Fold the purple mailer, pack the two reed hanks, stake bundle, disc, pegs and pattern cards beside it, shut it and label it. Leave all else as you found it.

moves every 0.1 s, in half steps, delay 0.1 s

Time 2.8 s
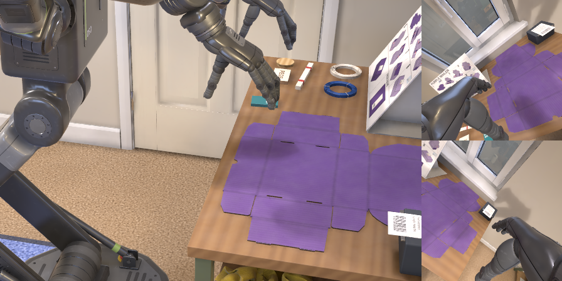C530 R514645540499600501599501487096t515488623i521606624m504606625r487607622l472604602e425575506 L533658635500600501401500513096t515512623i521394624m504394625r487393622l472396602e500657703

B469516473
B483509484
hold
hold
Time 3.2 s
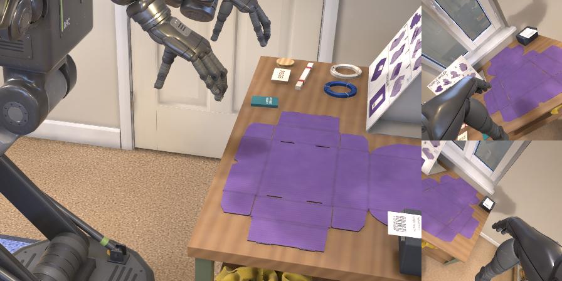C530 R493643543501600500598499480096t515488623i521606624m504606625r487607622l472604602e398576513 L519656636501600499402501521096t515512623i521394624m504394625r487393622l472396602e493656703

hold
hold
hold
hold
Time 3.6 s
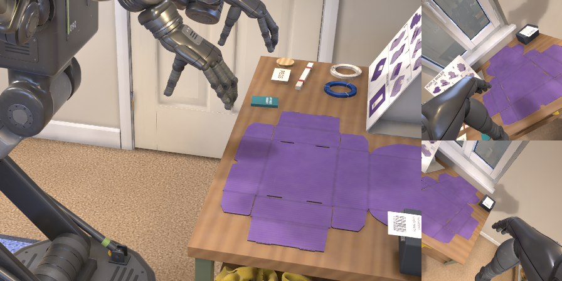C530 R498645541499600500598501480096t515488623i521606624m504606625r487607622l472604602e400576513 L524658634500600500402500520096t515512623i521394624m504394625r487393622l472396602e494656703

hold
hold
hold
hold
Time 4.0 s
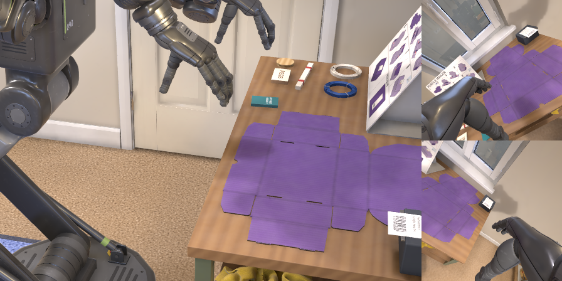C530 R497645541500600500598500480096t515488623i521606624m504606625r487607622l472604602e399576513 L522658635500600500402500520096t515512623i521394624m504394625r487393622l472396602e494656703

hold
R493500503 L495500504 E508498
E527494
L497502503 E547490
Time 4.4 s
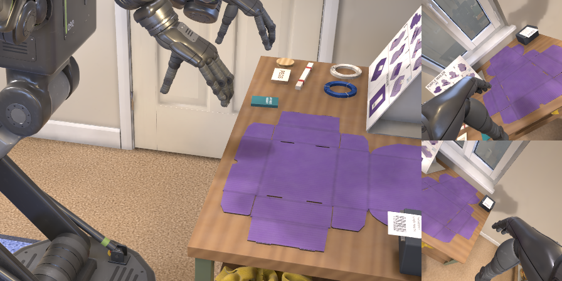C530 R497645542500600500598500480096t515488623i521606624m504606625r487607622l472604602e399576513 L522658635500600500402500520096t515512623i521394624m504394625r487393622l472396602e494656703

E554489
E541491
hold
hold
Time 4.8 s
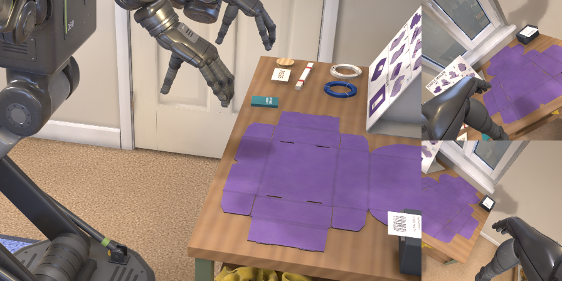C530 R497645542500600500598500480096t515488623i521606624m504606625r487607622l472604602e399576513 L523658635500600500402500520096t515512623i521394624m504394625r487393622l472396602e494656703

hold
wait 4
R496500499
R496496491500500498500
R498492478499500494500
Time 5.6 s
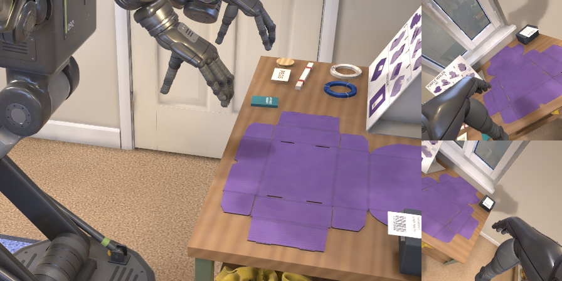C530 R497645541500600500598500480096t515488623i521606624m504606625r487607622l472604602e399576513 L522658635500600500402500520096t515512623i521394624m504394625r487393622l472396602e494656703

R499486464498502490500
R498484451496502489500
R497482437495502487500
R495484427495502485500
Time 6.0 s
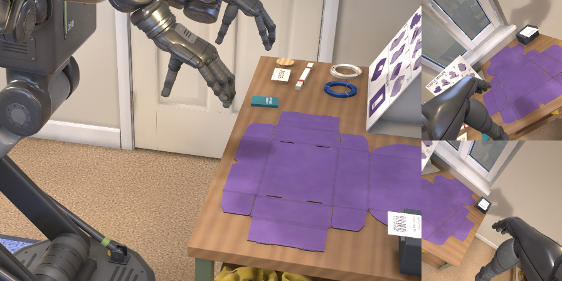C530 R498643535505600499598495480096t515488623i521606624m504606625r487607622l472604602e395580510 L522658635500600500402500520096t515512623i521394624m504394625r487393622l472396602e494656703

R491486418495504485500
R488492411493504485500
R485498405490504484500
R483510406490502484500
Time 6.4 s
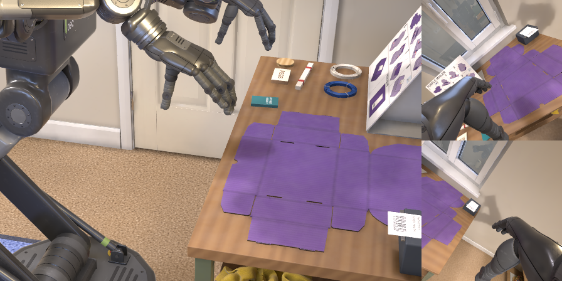C530 R498640519516599496596484478096t515488623i521606624m504606625r487607622l472604602e386592505 L522658635500600500402500520096t515512623i521394624m504394625r487393622l472396602e494656703

R486520411491500486500e493544487
R490532422489498488500e502532491
R495544436487496488500e512554487
R506560450487494488500e524608479
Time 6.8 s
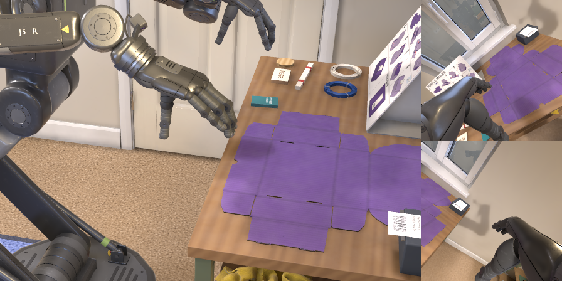C530 R499643501526596490594472480096t515488623i521606624m504606625r487607622l472604602e381605501 L522658635500600500402500520096t515512623i521394624m504394625r487393622l472396602e494656703

R519570461488492490500e543634479
R533578483487488495500
R541594500492492500500e589724498
R546602517500498508500e606720517
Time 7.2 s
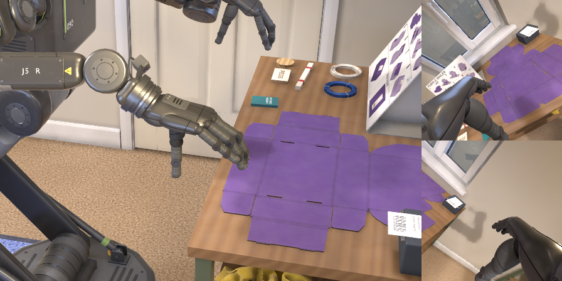C530 R505655492533593484593465488096t515488623i521606624m504606625r487607622l472604602e384619499 L522658635500600500402500520096t515512623i521394624m504394625r487393622l472396602e493656703

R550604535506502517500e619680535
R556592556506500519500e629628543
R560584571504496522500e631600551
R560572584502494522500e630580557
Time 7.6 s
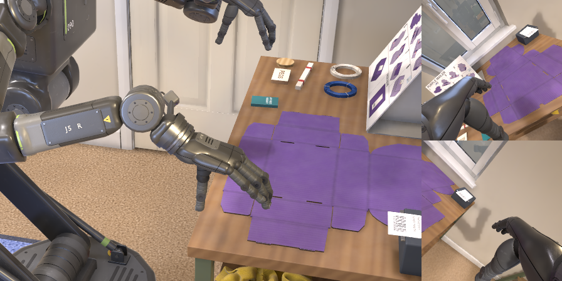C530 R516675497524596487596475488096t515488623i521606624m504606625r487607622l472604602e401652503 L522658635500600500402500520096t515512623i521394624m504394625r487393622l472396602e494656703

R560556592498492521500e629562561
R559544596496490519500e624546564
R554530595495488517500e618532566
R548520596493488518500e610520567
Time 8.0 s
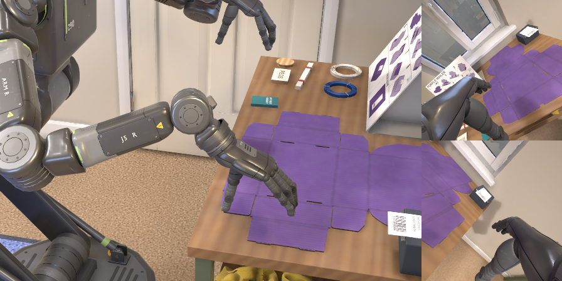C530 R528688514509599488599490494096t515488623i521606624m504606625r487607622l472604602e421664512 L523658635500600500402500520096t515512623i521394624m504394625r487393622l472396602e494656703

R541510592491488516500e602510567
R536502585490490512500e591502563
R530496576492490510500e580496559
R522494565493492507500e568494553
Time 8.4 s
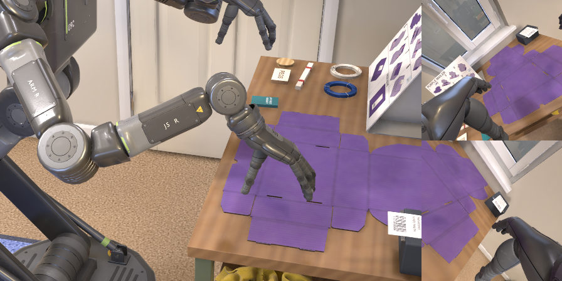C530 R537690532499598483600501502096t515488623i521606624m504606625r487607622l472604602e438667523 L523658635500600500402500520096t515512623i521394624m504394625r487393622l472396602e494656703

R517494552493494506500
R510496539495494505500
R505496525496496503500
R501498514
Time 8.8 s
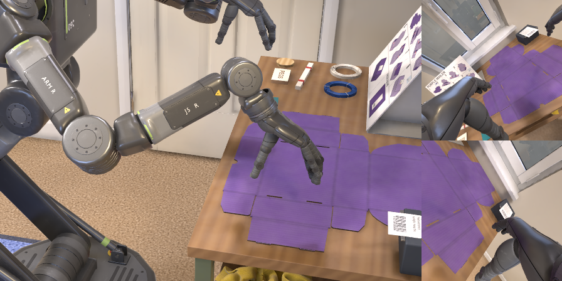C530 R542689543495597478600506507096t515488623i521606624m504606625r487607622l472604602e446666530 L523658635500600500402500520096t515512623i521394624m504394625r487393622l472396602e494656703

hold
hold
R496500501
hold
R498502500 L501506506
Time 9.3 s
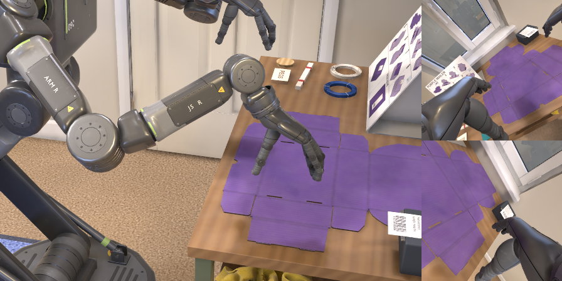C530 R542689544495597477599507508096t515488623i521606624m504606625r487607622l472604602e447666530 L523658635500600500402500520096t515512623i521394624m504394625r487393622l472396602e494656703

R502514500 L524528519504504499500e496486542
R506528501 L552552534508510498500e493472573
R509538502 L570566545508512498500e486482572
R509538502 L573570548508512500500
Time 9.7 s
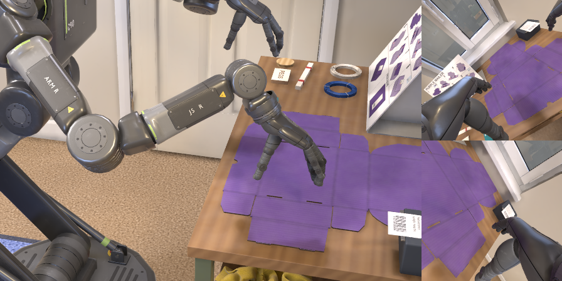C530 R543692544495597477599507508096t515488623i521606624m504606625r487607622l472604602e447667531 L529665639500600504403499524096t515512623i521394624m504394625r487393622l472396602e493654711

R508538500 L573570546508514498500
R508538500 L572570544510514498500
R508538500 L570570545510512498500e487522505
R508536498 L572572544508512498500e491520498
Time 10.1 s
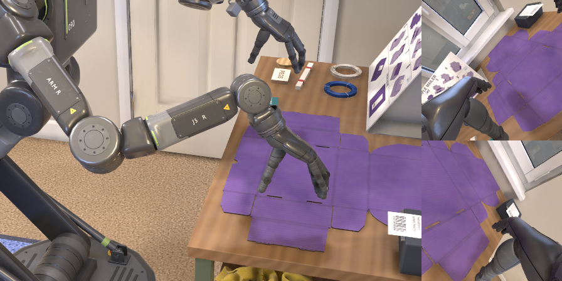C530 R546700544495597477599507508096t515488623i521606624m504606625r487607622l472604602e448669533 L545678649501599511405497532096t515512623i521394624m504394625r487393622l472396602e489655721

R510532498 L572572544508514498500
R510528498 L572572544509514496500
R510522500 L572570544509512496500
R508522498 L570570543509512496500
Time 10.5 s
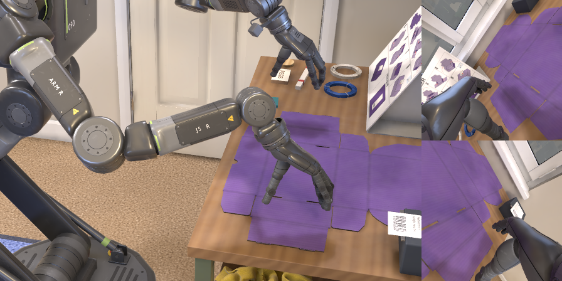C530 R549706544495597477599507508096t515488623i521606624m504606625r487607622l472604602e448670535 L560693658502598518409494540096t515512623i521394624m504394625r487393622l472396602e487657722

R510522498 L565570536507510496500
R510524498 L556568525505508497500
R510522498 L547568509
R505522497 L536562499
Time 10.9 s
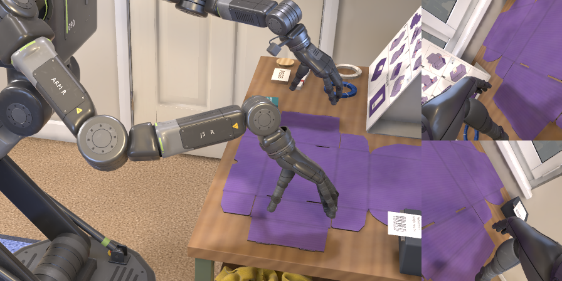C530 R551711543495597477599507508096t515488623i521606624m504606625r487607622l472604602e450670537 L573706665503597523411492545096t515512623i521394624m504394625r487393622l472396602e487659719

R502514498 L519540494500502498500
R498506500 L503516495
hold
hold
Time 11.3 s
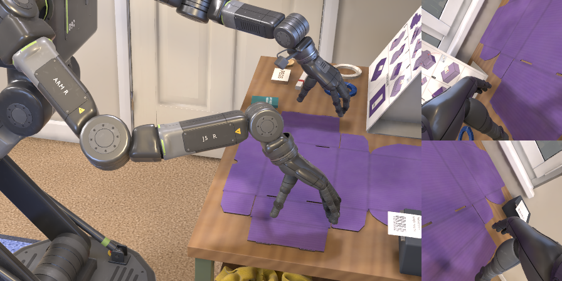C530 R553713543495597477599507508096t515488623i521606624m504606625r487607622l472604602e451670539 L577713664504597523412493546096t515512623i521394624m504394625r487393622l472396602e488661714

hold
R502508498 L504508497
R513522493 L514522491
R521530492 L518530486
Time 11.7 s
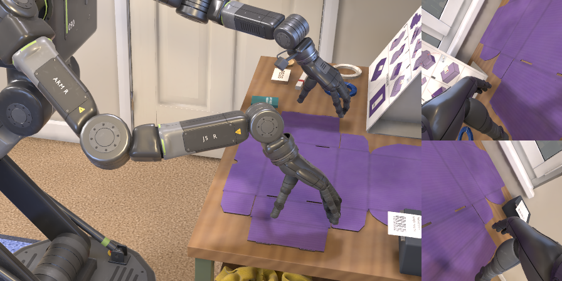C530 R554714543495597477599507508096t515488623i521606624m504606625r487607622l472604602e451670539 L578714664504597523412493546096t515512623i521394624m504394625r487393622l472396602e488661714

R519532492 L516532489
R512528498500498500500 L509528492500498498500
R502524502 L501524496
R495520505 L493520497
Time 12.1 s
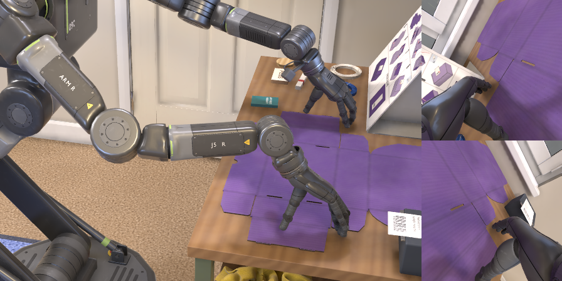C530 R558721541494597477599508508096t515488623i521606624m504606625r487607622l472604602e455669543 L582720662504597523411493546096t515512623i521394624m504394625r487393622l472396602e490662707

R491514506 L489514496
R487512505 L485508497
R483510508 L481508498
R477508509 L477506499
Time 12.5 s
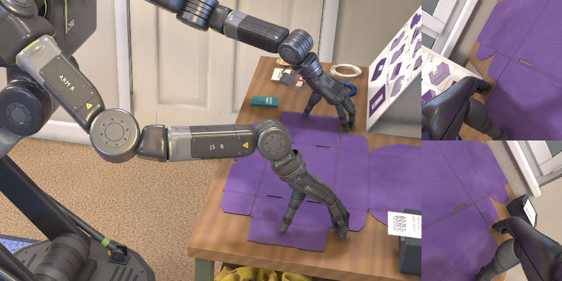C530 R558722542496597477599506508096t515488623i520607624m503608625r487607622l472604602e455670544 L581722661506597523411495545096t515512623i520393624m503392625r487393622l472396602e489663706

R471506510m502498501 L471506500
R463506510i501498501m502497501 L461506500m502502501
R457506509 L456506503i501502501m502503501
R451508508m502496501 L449506502
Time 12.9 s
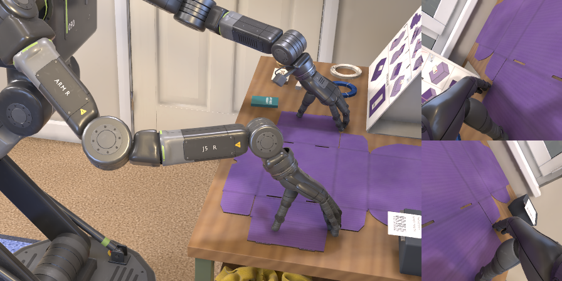C530 R553722544497597477599506509096t515488623i521607624m504609625r487607622l472604602e451673542 L576722660506597522411495546096t515512623i520393624m504391625r487393622l472396602e487665710

R447508509i501498501m502495501 L444506505m501504501
R441508510 L440506506m501505501
R438508509i501498501m501495501 L438508507i501502501
R438508509 L438508507
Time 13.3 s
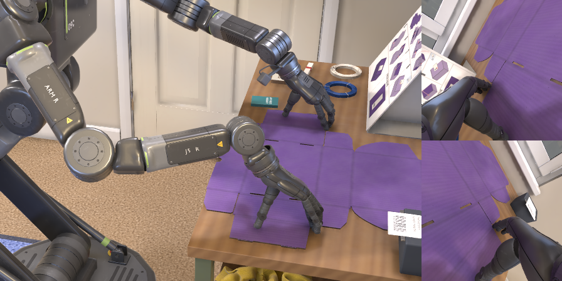C530 R544722546497597477599505509096t515488623i521606624m505607625r487607622l472604602e443677537 L566722661506597522411496546096t515512623i521394624m504393625r487393622l472396602e483668717

R438508509i501498501m500496501 L438508505i501503501
R438508509m500496501 L438508507m501504501
R438508509i501498501 L440508506
R442508508 L444508505
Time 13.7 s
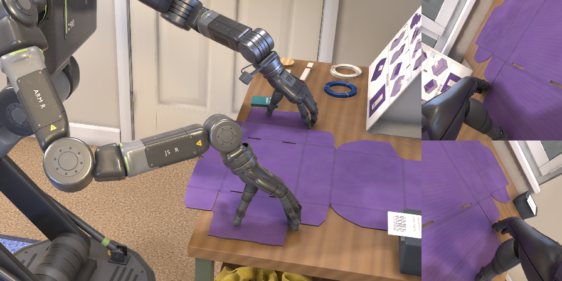C530 R533722547497597477599505509096t515488623i521606624m504606625r487607622l472604602e434680533 L555722662507597522411496546096t515512623i521395624m504394625r487393622l472396602e478670724

R451508508 L450508504
R456508507 L454508503
R458508507 L458508505i501501500
R460508504 L458508503
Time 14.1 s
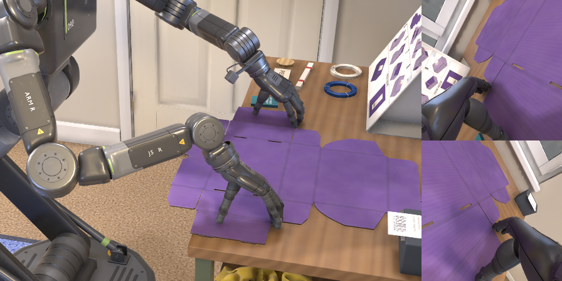C530 R524722549497597477600505508096t515488623i521605624m504606625r487607622l472604602e426682530 L547722663507597522411496545096t515512623i521395624m504394625r487393622l472396602e474671728

R460508506 L460508504
R468508504 L466508503i502501501m500502500
R480508502m500498500
R490508502
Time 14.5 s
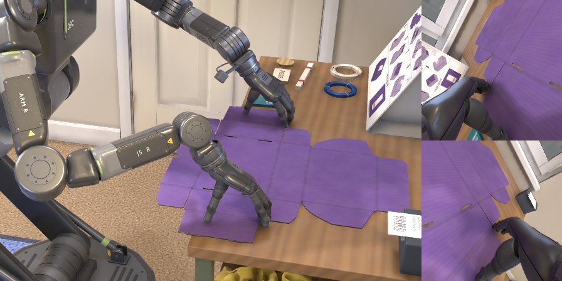C530 R518722549497597477600505508096t515488623i521605624m504606625r487607622l472604602e421683528 L541722663506597522411496545096t515512623i520394624m504394625r487393622l472396602e471672731

hold
Ri502499500 Li503501500
R494506501 L494506501
R498494498i502499500 L498498502
R503480495 L503486504
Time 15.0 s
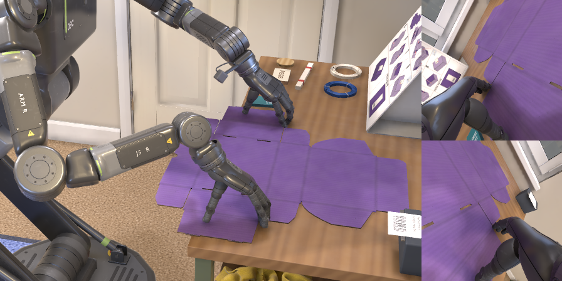C530 R518722549496597477599506508096t515488623i521606624m504606625r487607622l472604602e421683528 L541722663506597522411495545096t515512623i521396625m504394625r487393622l472396602e471672731

R506464491500498502500m500500501 L502470500i502498499m500499500
R505460487504492499500i500501500m500502500 L496458493500502500500i500496499m500498500
R505474476508480500500i499501500 L480462471496512499500i499495498
R505494464514470499500 L465474450493520495500i498496499
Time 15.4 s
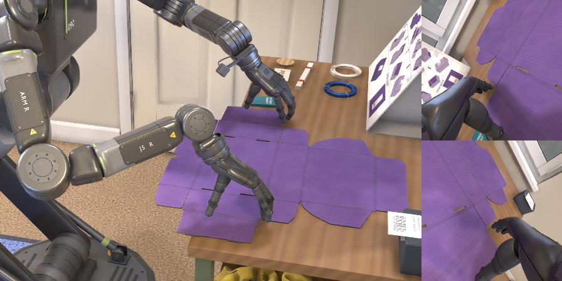C530 R520716548496597478599507511096t515488623i523605624m504605626r487607622l472604602e423680526 L541717663505597522411494546096t515512623i523399626m504395625r487393622l472396602e472670731

R508506458516466499500i499500500 L453488432491526494500i499497499
R508510458518464498500 L448494425488530492500
R510510457518464498500 L445496421486530493500
R510510457518464498500 L443496422486530493500e507514474
